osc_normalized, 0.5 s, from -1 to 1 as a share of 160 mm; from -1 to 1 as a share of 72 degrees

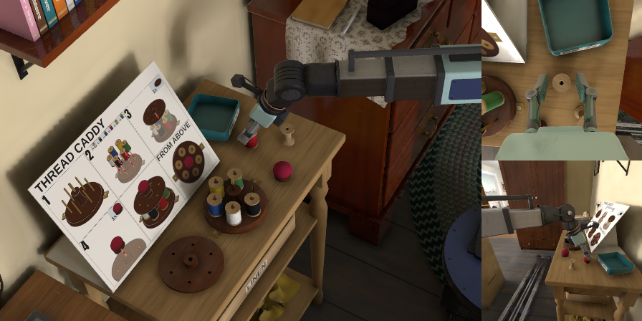R 380 -645 813, 5 -49 -87, -100 -10 0, 50. Camera 1448 109 2207, -53 -39 -75, -53 85 -7

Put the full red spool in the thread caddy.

[0.000, 0.000, 0.000, 0.000, 0.000, 0.000, 1.00]
